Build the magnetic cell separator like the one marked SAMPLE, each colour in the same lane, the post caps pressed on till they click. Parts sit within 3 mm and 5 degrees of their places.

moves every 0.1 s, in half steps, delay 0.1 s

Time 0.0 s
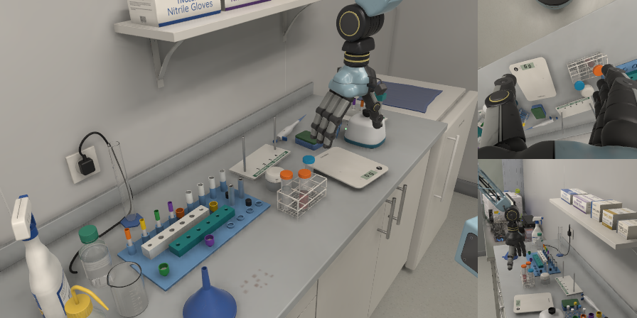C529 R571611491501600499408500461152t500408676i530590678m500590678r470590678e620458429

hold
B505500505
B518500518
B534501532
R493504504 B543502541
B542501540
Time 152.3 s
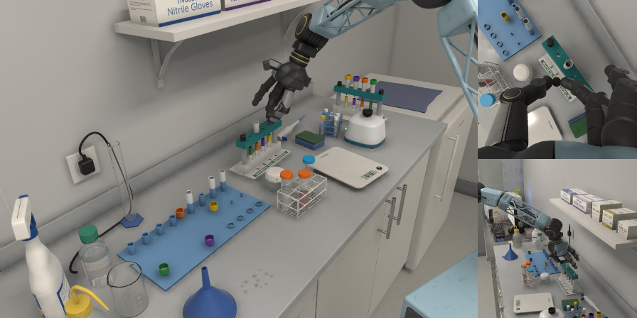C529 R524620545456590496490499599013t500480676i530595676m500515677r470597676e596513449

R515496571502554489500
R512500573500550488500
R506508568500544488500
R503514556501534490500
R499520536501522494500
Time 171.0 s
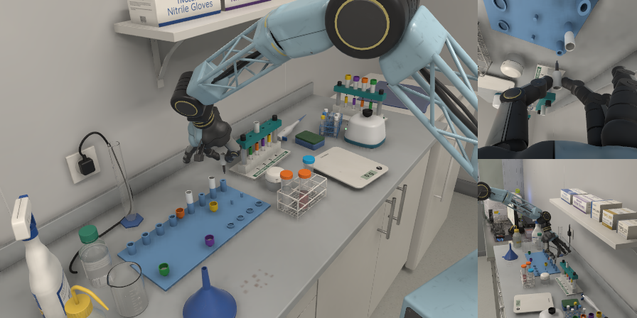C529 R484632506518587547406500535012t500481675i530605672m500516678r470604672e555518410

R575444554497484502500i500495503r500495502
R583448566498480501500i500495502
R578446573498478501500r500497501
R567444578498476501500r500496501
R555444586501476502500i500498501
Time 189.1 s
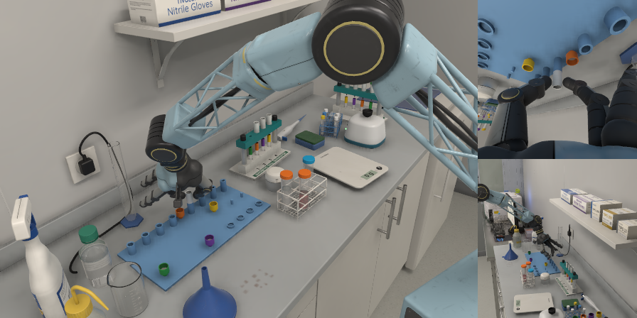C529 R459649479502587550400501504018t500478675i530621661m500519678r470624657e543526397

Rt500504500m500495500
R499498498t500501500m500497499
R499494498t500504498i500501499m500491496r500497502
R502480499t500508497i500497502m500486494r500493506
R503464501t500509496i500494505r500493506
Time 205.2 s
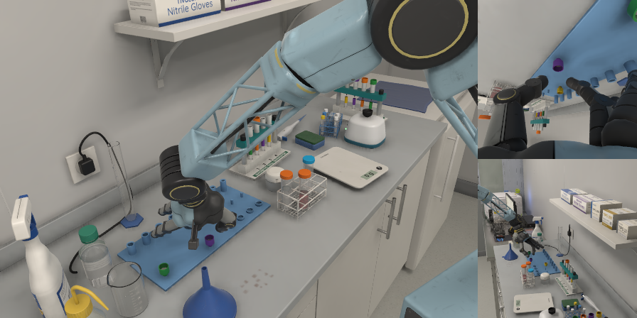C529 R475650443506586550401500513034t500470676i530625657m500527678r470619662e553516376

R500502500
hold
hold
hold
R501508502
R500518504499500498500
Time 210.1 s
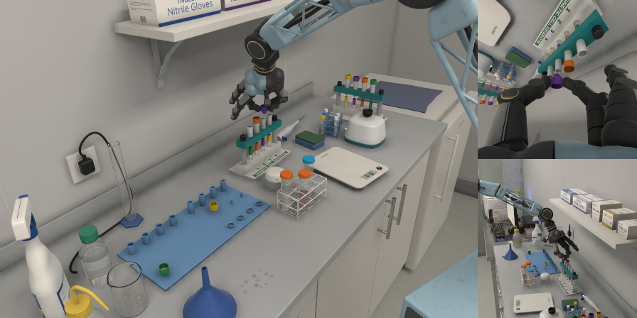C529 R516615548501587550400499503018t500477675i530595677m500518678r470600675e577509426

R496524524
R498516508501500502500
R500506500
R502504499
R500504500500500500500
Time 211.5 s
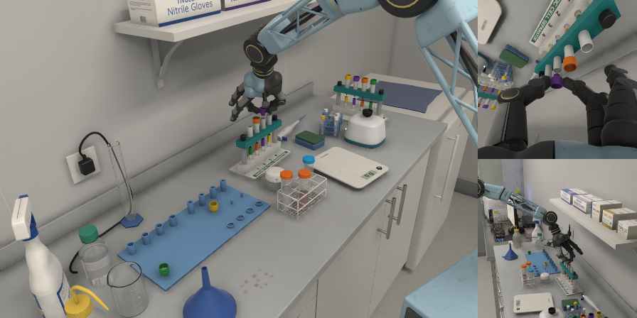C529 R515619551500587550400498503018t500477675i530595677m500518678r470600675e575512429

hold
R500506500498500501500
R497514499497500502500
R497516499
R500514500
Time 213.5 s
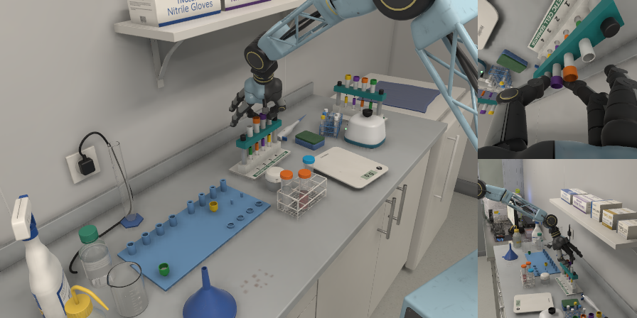C529 R515622551500587549400498503023t500474676i530595677m500521678r470600675e575513430

R490464485500498500500t500494500i500517491m500508500r500514491
R481470467500494500500t500496500i500521487m500505500r500517488
R467484445500490500500t500499500i500518487r500514490
R456498428500486500500t500501500i500512491r500512491
R451516413502482499500i500509493r500507494
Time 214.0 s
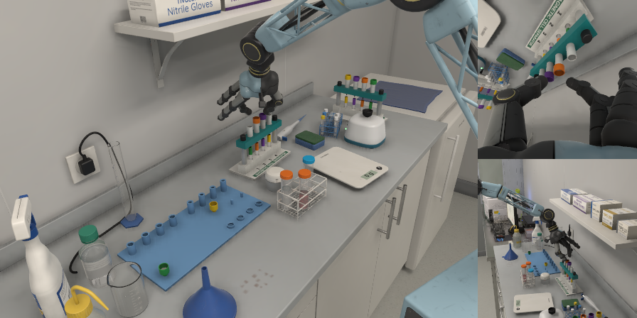C529 R508617540496587549400497496035t500469676i530619662m500527678r470620661e577508424

R448528405501480497500i500506495r500504496e490488452
R448540400501480497500r500504497
R449550402500478500500
R453552404500478500500i500502498
R453550404499478498500i500503497r500501499
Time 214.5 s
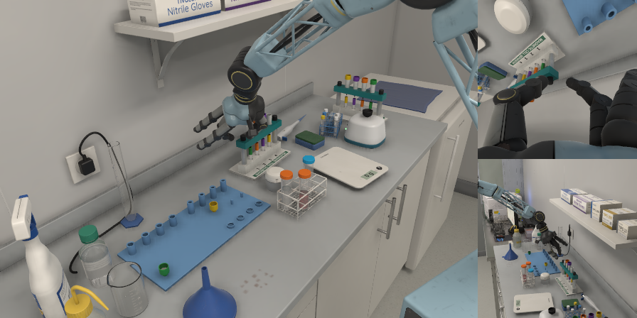C529 R495628514487587548403499476034t500470676i530622659m500527678r470624657e574506412

R449550402501478497500
R449550402502480499500
R451548406500480500500
R455548412499482498500
R463548428499486498500i500504496
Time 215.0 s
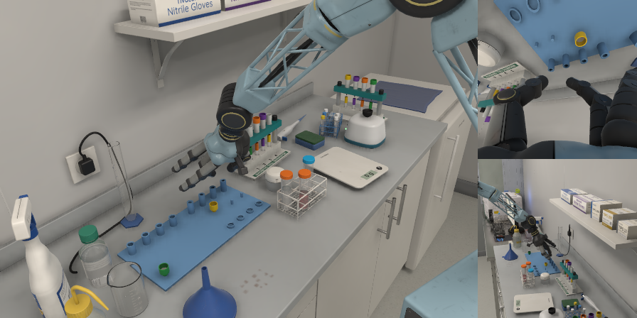C529 R481641488480587546409501458034t500470676i530622659m500527678r470624657e567508403

R470544443500490500500
R482538469500494500500
R494534487498496501500
R498522497
R502508499
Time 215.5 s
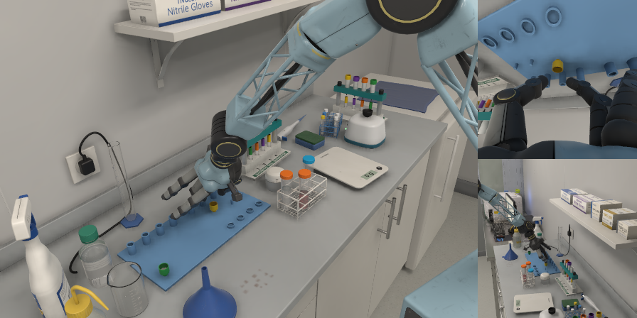C529 R476651480477587544412500453034t500470676i530622659m500527678r470624657e561511400

R500500500500500500500
R501500502
hold
hold
R500508500
R500518500
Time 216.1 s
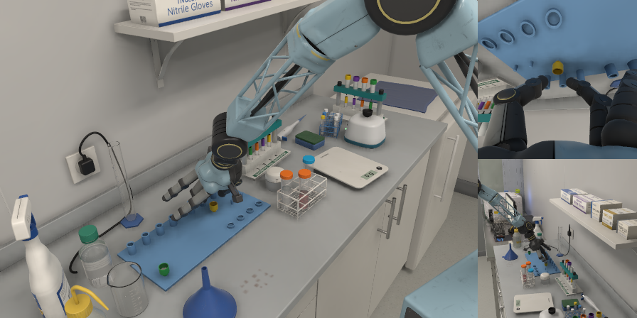C529 R476652479477587544412500453034t500470676i530622659m500527678r470624657e561512400

R500526500
R500528500
R501524502
R501520502
R501512502
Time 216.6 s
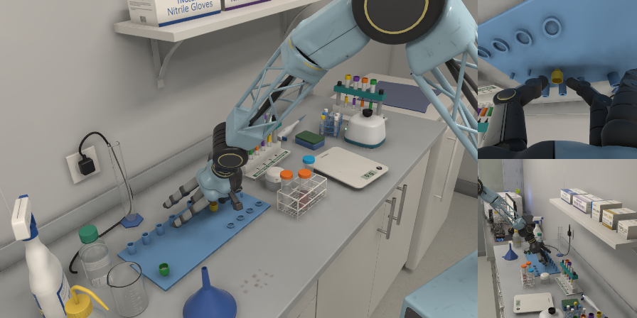C529 R476658480477587544412501453034t500470676i530622659m500527678r470624657e556515400

R500506500
hold
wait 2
Rt500503500i500502498m500497500
R500502500t500504500m500495500
Rt500504500
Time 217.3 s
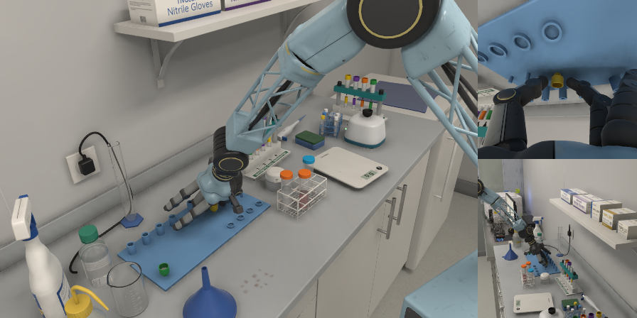C529 R476659480477587544412501453031t500471676i530622660m500526678r470624657e555516400

R502500499t500504500i500503497m500495500
Rt500504500m500495500
Rt500504500m500495500
R499500498t500501500m500499500
Rt500502499i500503497m500495498r500499501
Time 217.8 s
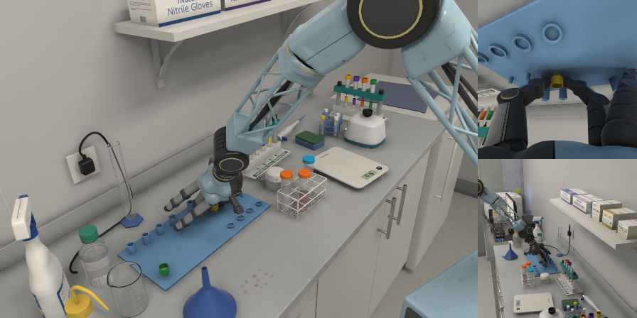C529 R476660479477587544412501453021t500476676i530620661m500520678r470624657e555516400

R500498500t500506498i500499500m500489496r500493506
R501494502t500509497i500496503m500485494
R502478503i500494505m500487495r500492506
R506462506t500510497i500495503m500487495r500492506
R519450526500504500500i500497502r500492506
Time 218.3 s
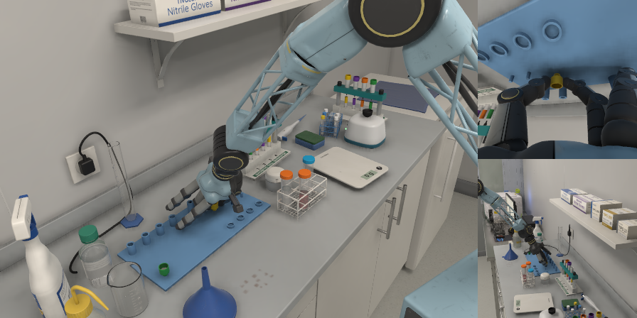C529 R476656480477587544412500453018t500477675i530612667m500518677r470616664e559513400

R533444548500508500500t500509497i500497502r500492505
R546440571501510502500i500493504r500492505
R557440585501514502500i500494503r500492505
R562442593500516500500i500496503r500492505
R560442597501516502500i500495503r500492504
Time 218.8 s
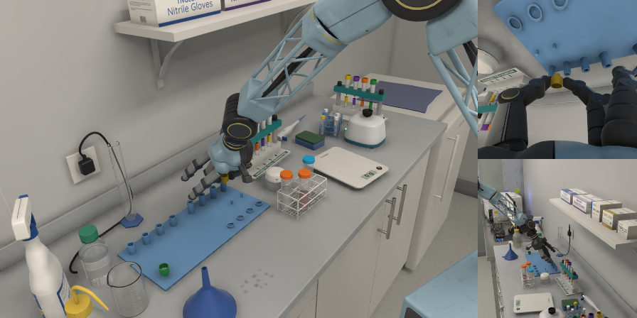C529 R488641496481586547408500462018t500477675i530604672m500518677r470604672e571507408

R562442596501518502500
R562438596501518502500i500501499
R564438592501518502500i500501499r500496501
R566438591503516501500i500499500r500497501
R565438589503516501500
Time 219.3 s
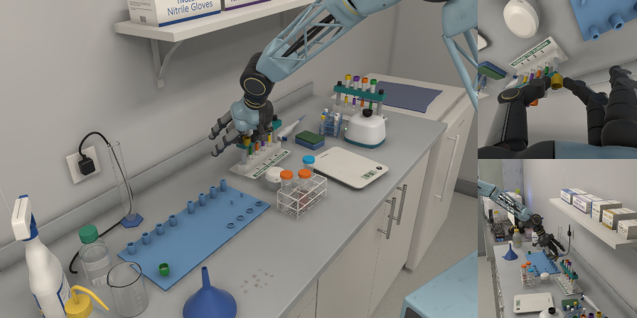C529 R507623525488586550402499478018t500477675i530601674m500518677r470595676e582503416

R562444593500518500500i500497501
R555458600500520500500i500496501e498512534
R543474603500522500500
R526494592498522501500i500497501
R515510578497520499500
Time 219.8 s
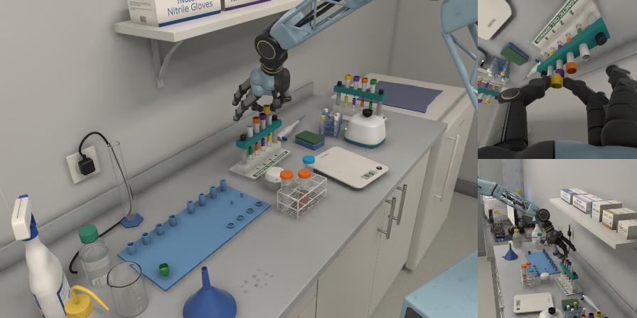C529 R520613549496586551400498495018t500477675i530596675m500518677r470595676e581508427

R505522552497512499500
R500526526500506500500
R501518509
R500508500
R499502498
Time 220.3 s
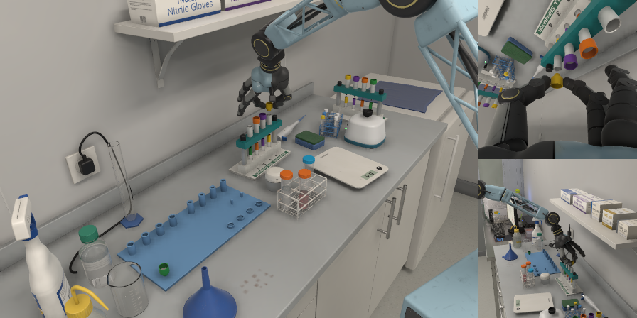C529 R521618559500587549400498504018t500477675i530595676m500518677r470594676e577513434

R499502498
R500502500
hold
hold
hold
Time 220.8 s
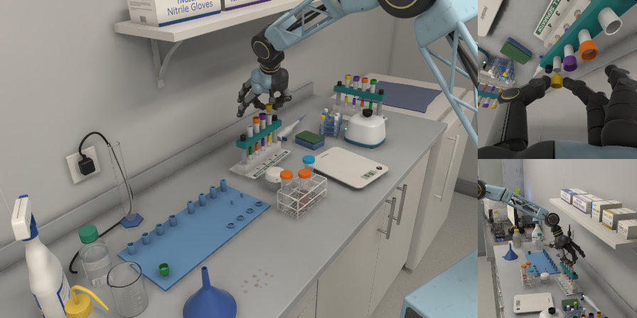C529 R521619558500587550400498504018t500477675i530595676m500518677r470594676e577513434

R500506500499500498500
R499514498
R499516498499500498500
R500514500
R500512500
R500514500
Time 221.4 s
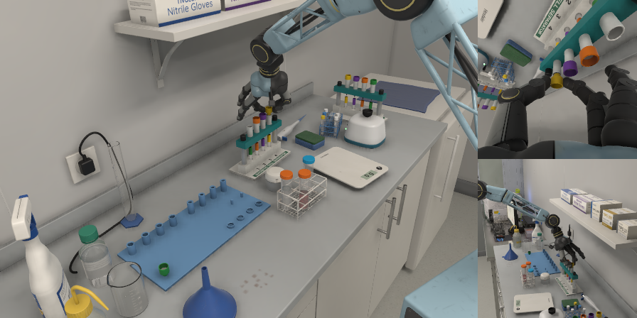C529 R521622558501587549400499504018t500477675i530595676m500518677r470594676e575514435

R500512500
hold
hold
R500500500
hold
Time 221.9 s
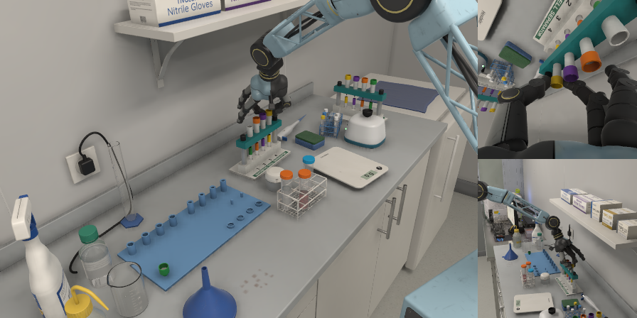C529 R521624558501587549400499504018t500477675i530595676m500518677r470594676e575515435

hold
Rt500507498m500490497
R503498501t500502499m500497499
Rt500499500m500501500
hold
Rt500499500
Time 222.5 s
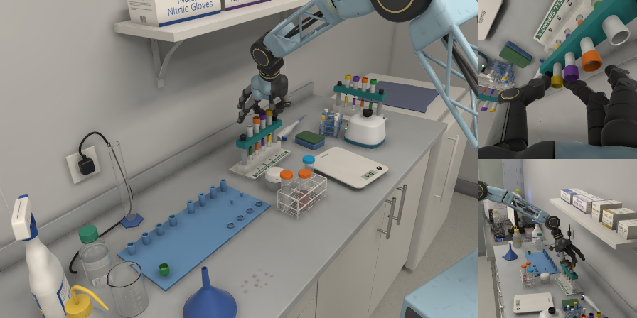C529 R521624558501587549400499504021t500476675i530595676m500520678r470594676e575515435

R500496500t500499500m500500499
R502482499t500497500m500502500
R501466494t500494500i500510495m500507500r500510495
R496460479500502500500t500494500i500516491r500517491
R490464459500506500500t500497500i500517490r500517490
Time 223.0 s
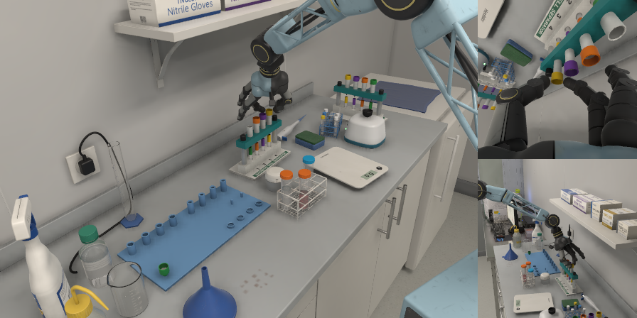C529 R521618556501587549400499504031t500471676i530603672m500526678r470603672e577512432

R484474432497508499500i500515490r500516489
R477482410496510500500i500511492r500513491
R470490395494516499500i500509493r500509493
R466498384490520499500i500507495r500506495
R458508384487524501500
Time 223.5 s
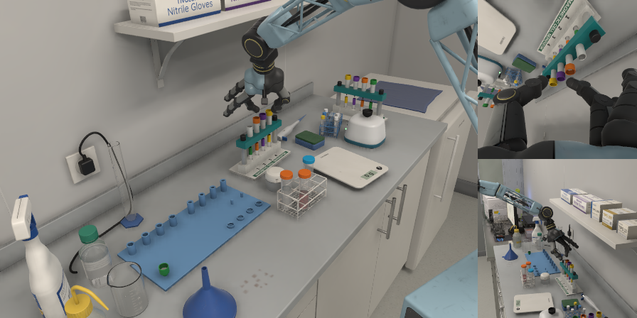C529 R515613535506588546401499514034t500470676i530620660m500527678r470621660e577506418

R456518388483526504500i500503498r500503498
R449526392479530504500
R444532395474534507500
R440536400472538511500
R438540404471540514500
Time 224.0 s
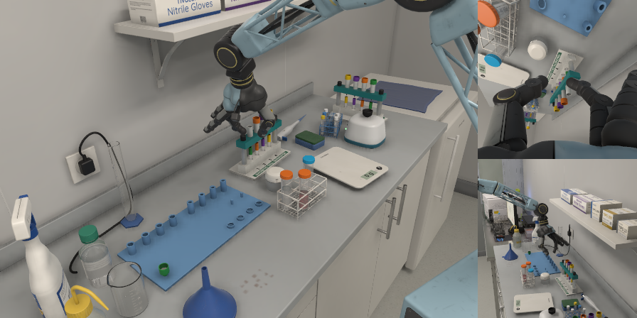C529 R501620502511596525411499545034t500470676i530625657m500527678r470625657e571508413

R434542405470540517500e472518504
R434540405470540520500e478514502
R435536404472538523500e487508499
R435530404475538523500
R436526401477538524500
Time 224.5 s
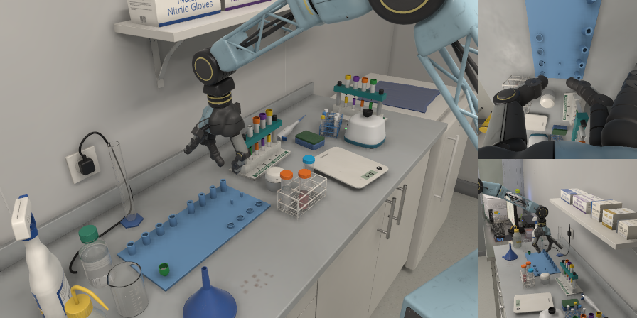C529 R484630478500600501430499572034t500470676i530625657m500527678r470625657e566511411

R436526401480538525500
R438526397482538528500
R439524394483540530500
R442526395485542531500
R442528395488544534500
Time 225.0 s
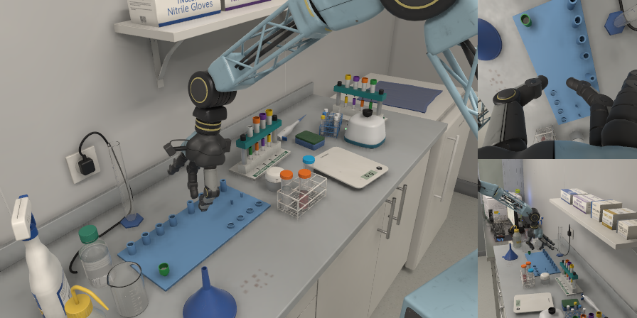C529 R467637449475596490461500592034t500470676i530625657m500527678r470625657e568508405

R445532397491544534500
R452534403493542533500
R460536419497536528500
R469536437498528523500
R482536461500518514500
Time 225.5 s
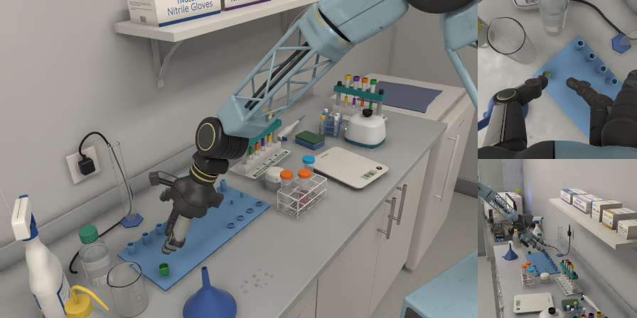C529 R453646424447585499497500600034t500470676i530625657m500527678r470625657e569506401

R494532487500510507500
R498520497
R497508499
hold
R500500500
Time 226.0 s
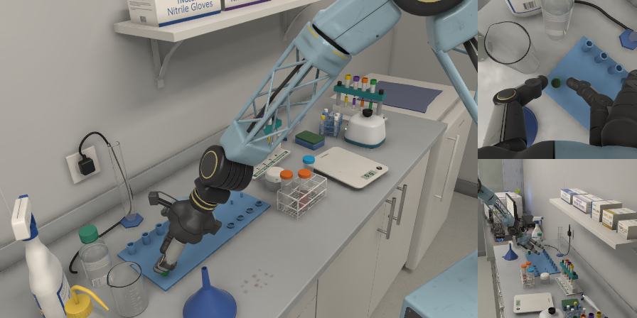C529 R451651421443582502504500600034t500470676i530625657m500527678r470625657e567508406

hold
hold
R500508500
R500518500
R501524502
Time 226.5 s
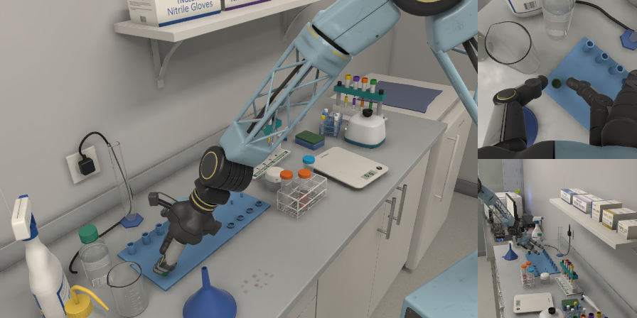C529 R451653421443582502504500600034t500470676i530625657m500527678r470625657e566509408

R500526500
R500524500
R500520500
R502512499
R501506502
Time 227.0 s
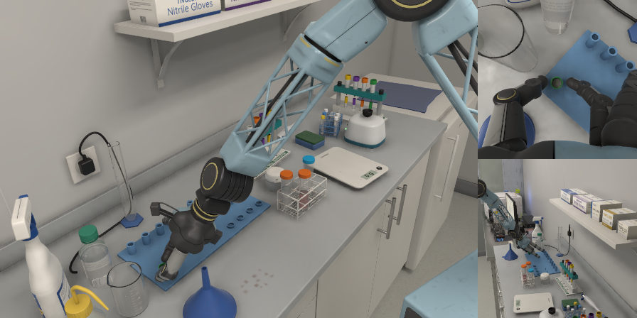C529 R451659421443582502504500600034t500470676i530625657m500527678r470625657e564513415

hold
R500500500
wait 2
Rt500503500m500497500
R500502500t500505500m500496500
Rm500496500
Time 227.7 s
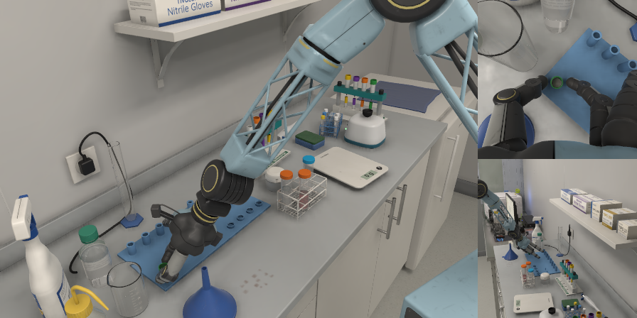C529 R451660421443582502503500600030t500472676i530625657m500525678r470625657e564513416

Rt500504500m500496500
Rt500504500m500496500
Rt500504500m500496500
Rt500504500m500496500
Rt500501500m500498500
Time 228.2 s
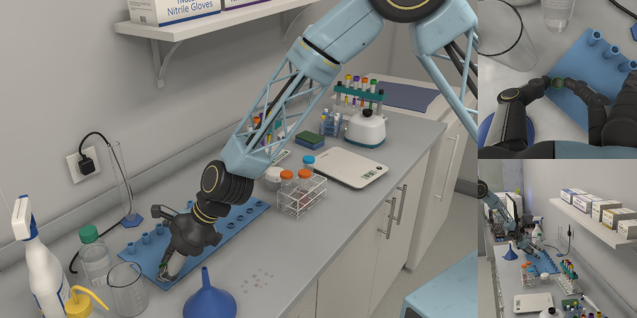C529 R451660421443582502503500600021t500477676i530625657m500521678r470625657e564513416

R502498499t500504498i500498502m500493497r500498502
R500494500t500507497i500494505m500487495r500494505
R501480502498500501500t500509497i500490508m500486495r500492507
R505466508r500492506
R515462526500498500500t500509497i500492506r500492506
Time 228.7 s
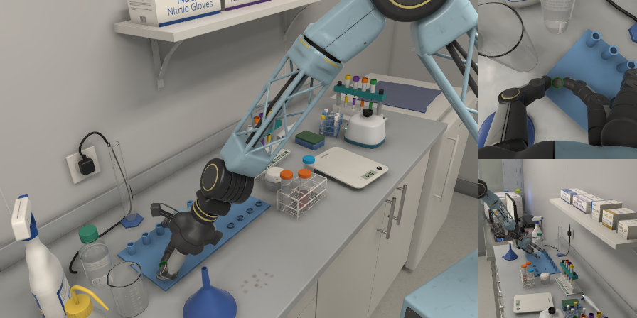C529 R452656422443582502504501600018t500478675i530616664m500519677r470617663e567511414

R523462547502496499500i500492505r500492506
R533464574500494500500i500492505r500492505e539480513
R542464592499492498500i500492505r500492505e545484528
R545464602500492500500i500492505e547486536
R548466607502492499500i500492505r500494504e545490537
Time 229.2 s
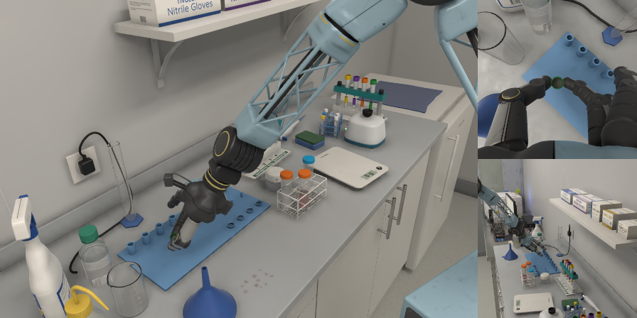C529 R461646442443582499498500600018t500478675i530604672m500519677r470606671e578506418

R548464607500490500500e543492534
R549464609500490500500e538494530
R549464606500490500500r500500499
R549464606502490499500
R549464609502490499500r500500499
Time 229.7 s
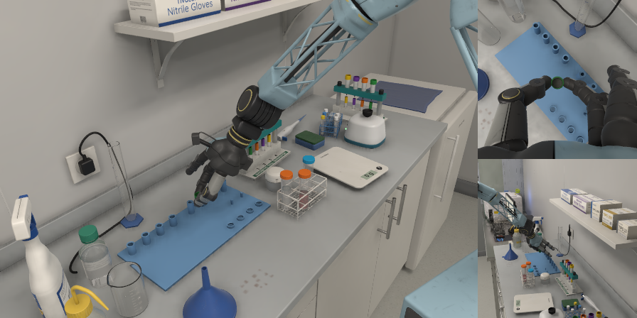C529 R473637468443582494489500599018t500478675i530599675m500519677r470601674e588505427

R548464607500490500500r500496502
R548466607500490500500r500494503
R549468609500490500500
R549468609501492502500
R551468608501492502500
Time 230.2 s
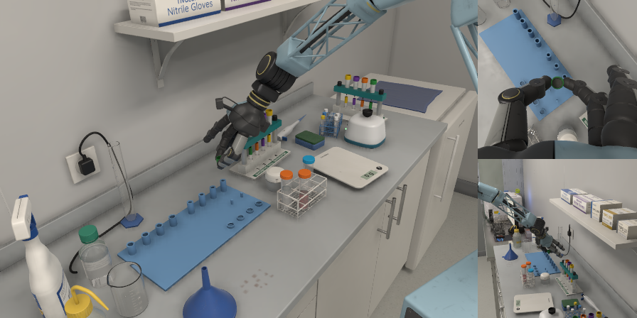C529 R486627497444582489480499598018t500478675i530599675m500519677r470596676e594507437

R551466605500492500500
R549468606502492499500
R546470601502492499500
R544474593501494502500
R539480579501496502500
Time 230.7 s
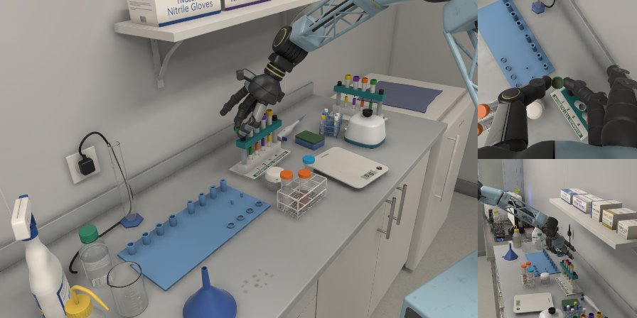C529 R499619526445582486472498596018t500478675i530599675m500519677r470596676e597514450

R531488563500496500500
R518500539
R510512522
R504510507
R501504502
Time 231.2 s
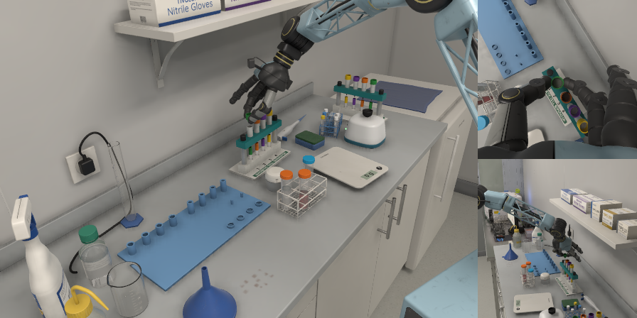C529 R506618538445582484470498595018t500478675i530599675m500519677r470596676e598518457

R499502498
R500504500
hold
hold
hold
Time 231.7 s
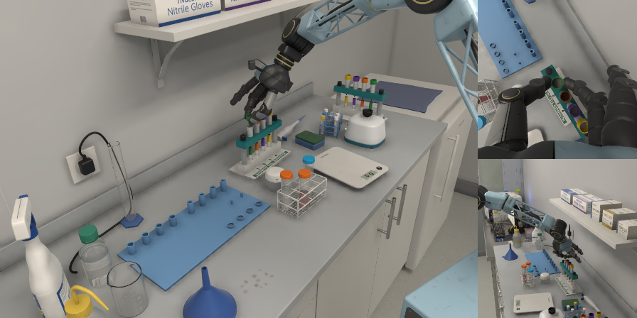C529 R506619538445582484470498595018t500478675i530599675m500519677r470596676e598518457

R497506499502498499500
R496512498504496500500
R496516498
R500514500
R501514502
R500514500
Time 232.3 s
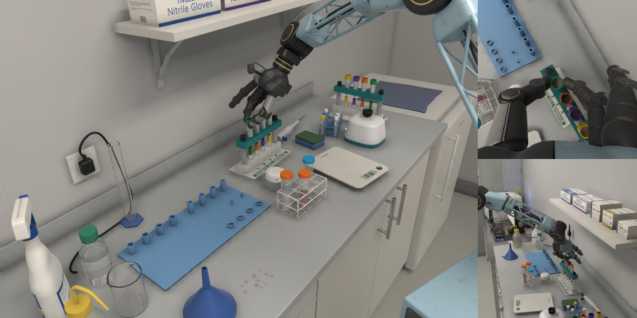C529 R505622538446583485468496595018t500478675i530599675m500519677r470596676e598519457

R500512500
hold
R500502500
hold
hold
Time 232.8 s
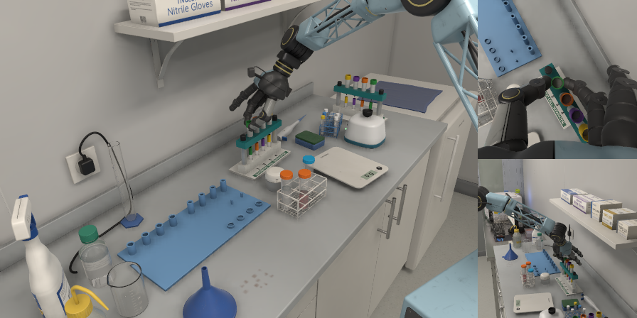C529 R505624538446582485468496595018t500478675i530599675m500519677r470596676e597520458

R500500500t500506498m500490497r500499500
Rt500502499m500497499
Rt500499500m500501500r500501500
R500500500r500501500
Rt500499500
R500496500t500499500m500501500
R500484500t500497500m500503500
R502468499t500492500i500508495m500508500r500509495
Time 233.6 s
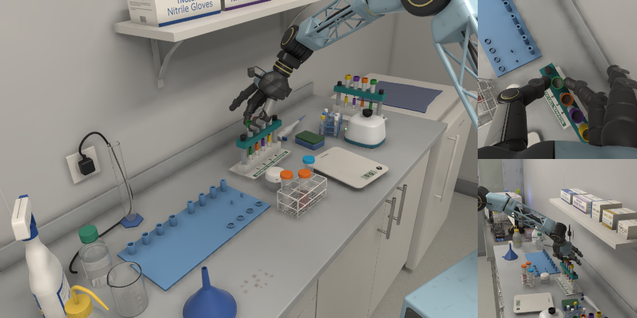C529 R505623538446583485468496595023t500476675i530599675m500522678r470596676e598519458

R506452494501500497500i500515491r500517490
R510440486502500492500i500516490r500517490
R517428475503498486500i500514490r500516489
R523424466506498480500i500509493r500513490
R525428465507496474500i500507494r500510492
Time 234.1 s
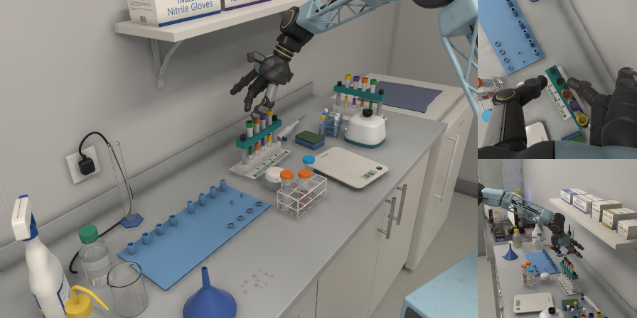C529 R508608534452587486468497595037t500469675i530617664m500529678r470616664e598512447

R523438466507496474500i500506495
R519462474506498477500
R514480477504500481500i500504496r500501499
R507492486501502487500i500502498
R505498492500502493500i500502498
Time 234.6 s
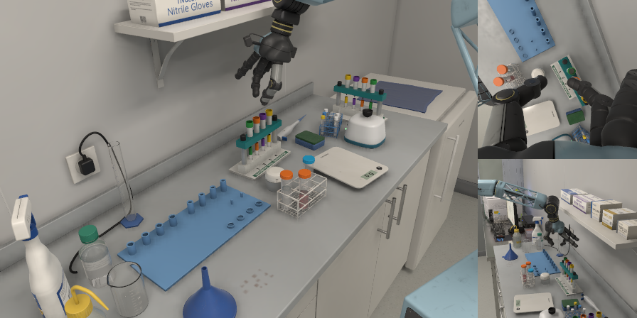C529 R514597527470595491466498594038t500468675i530623659m500529678r470624657e596507438

R503500498501500497500i500503497
hold
hold
Ri500504496
hold
